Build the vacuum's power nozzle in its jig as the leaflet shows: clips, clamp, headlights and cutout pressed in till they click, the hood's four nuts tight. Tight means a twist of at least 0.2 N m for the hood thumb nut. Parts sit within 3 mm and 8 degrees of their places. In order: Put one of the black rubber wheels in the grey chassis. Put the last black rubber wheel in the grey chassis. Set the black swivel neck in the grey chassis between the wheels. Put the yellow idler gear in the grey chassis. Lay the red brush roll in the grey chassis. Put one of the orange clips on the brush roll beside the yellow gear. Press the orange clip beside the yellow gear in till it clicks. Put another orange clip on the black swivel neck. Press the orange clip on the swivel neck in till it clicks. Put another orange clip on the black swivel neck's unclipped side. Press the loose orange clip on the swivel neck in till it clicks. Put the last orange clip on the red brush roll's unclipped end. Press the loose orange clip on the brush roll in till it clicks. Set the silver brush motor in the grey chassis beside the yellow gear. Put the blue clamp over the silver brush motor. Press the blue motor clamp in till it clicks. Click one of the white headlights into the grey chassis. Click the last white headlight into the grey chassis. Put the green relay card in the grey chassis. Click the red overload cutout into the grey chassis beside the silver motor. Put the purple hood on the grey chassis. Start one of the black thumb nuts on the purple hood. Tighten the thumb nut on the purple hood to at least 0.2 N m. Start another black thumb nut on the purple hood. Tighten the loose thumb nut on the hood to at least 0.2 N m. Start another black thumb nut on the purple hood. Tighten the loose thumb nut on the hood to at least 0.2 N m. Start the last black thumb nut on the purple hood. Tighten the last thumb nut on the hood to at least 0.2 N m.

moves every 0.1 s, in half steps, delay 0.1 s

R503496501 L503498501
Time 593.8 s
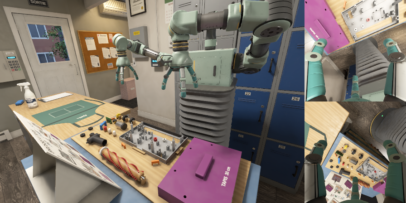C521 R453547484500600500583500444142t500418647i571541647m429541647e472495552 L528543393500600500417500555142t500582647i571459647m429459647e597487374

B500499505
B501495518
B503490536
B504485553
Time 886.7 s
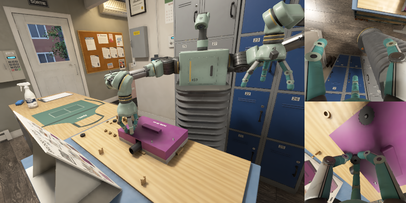C521 R468592397500600501597500474019t500483647i517505647m487512646e440542461 L614543391500600500400500504142t500582647i571459647m429459647e683493399

Ri475495487m515478487
hold
R501496502500504500500i475496487m514477486
R501496502500516500500
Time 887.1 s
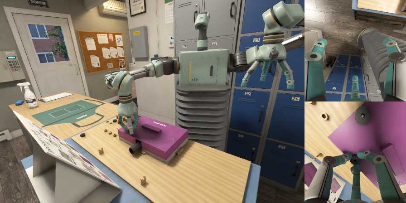C521 R468592398500600500596500471019t500483647i517505646m487512646e440542461 L614543391500600500400500504142t500582647i571459647m429459647e683493399

R501496502500530500500i475497487m514476486
R500496500500540500500
R500496500500544500500
R499496498500544500500
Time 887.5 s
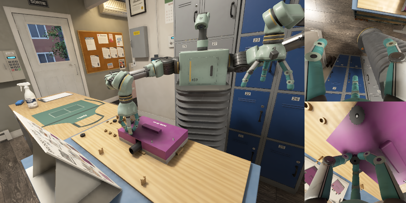C521 R468592398500600500591500459019t500483647i515507646m485511646e440543461 L614543391500600500400500504142t500582647i571459647m429459647e683493399

R500496500498542501500i476497488m516477486
R500496500498530501500
R500496500498518501500i476498488m515476485
hold
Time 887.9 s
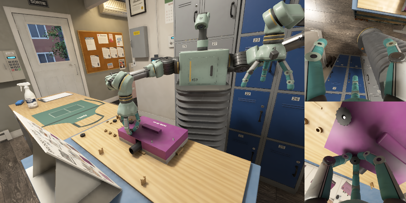C521 R468592398500600500580500440019t500483647i515506646m485511646e440544461 L614543391500600500400500504142t500582647i571459647m429459647e683493399

hold
Ri476499489m515475486
R500496500500502500500
R500496500500510500500
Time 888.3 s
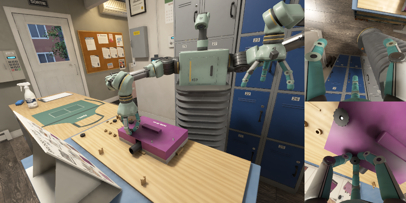C521 R468592398500600500578500437019t500483647i515506646m485511646e440544461 L614543391500600500400500504142t500582647i571459647m429459647e683493399

R499496498500520500500
R499498498500526500500
R497496499498528501500
R498496501498520501500i476500489m516475485
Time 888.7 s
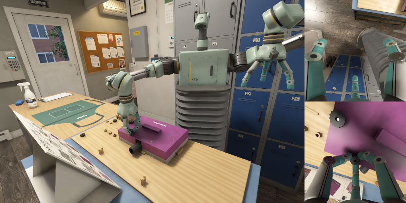C521 R468592398500600501572500430019t500483647i515507647m485511646e440545461 L614543391500600500400500504142t500582647i571459647m429459647e683493399

hold
R500498500i474498487m521484485
Ri475495486m519500492
Rt500511494i476492486m514509497
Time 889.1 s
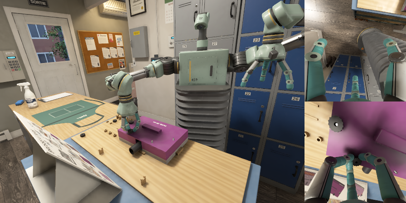C521 R468592399500600501567500425013t500488645i513510647m490489638e440545462 L613543391500600500400500504142t500582647i571459647m429459647e683493399

R502498499500500500500
hold
Rt500512493i477492487
Ri478491487m515508496
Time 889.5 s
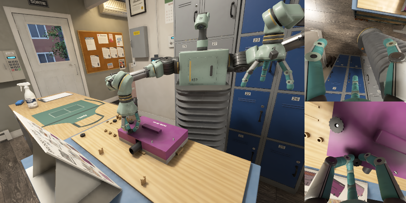C521 R468592399500600501566501425012t500489644i513511646m490490639e440545462 L614543391500600500400500504142t500582647i571459647m429459647e683493399

Rt500510495i481492490m513506497
Rt500504498i492497496m504501499
Rt500499500i501500500m499500500
Rt500497500i502501500m498501500
Rt500497500i502502500m497503501
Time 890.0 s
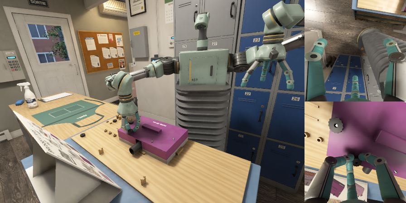C521 R468592399500600501566501425015t500488645i514511647m488489638e440545462 L614543391500600500400500504142t500582647i571459647m429459647e683493399

Rt500496500i502503500m496504501
Rt500491501i507505500m490512505
Rt500490501i508504499m489520507
Rt500492501i507502499m487522508
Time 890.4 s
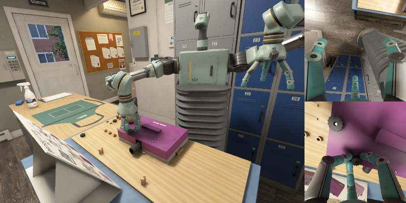C521 R468592398500600501566500425025t500481645i519514647m482494640e440545462 L614543391500600500400500504142t500582647i571459647m429459647e683493399

Ri503499500m489520506
Rt500498501m497513503
Ri499499501m503503501
R501498502500498500500i499499500m505498499
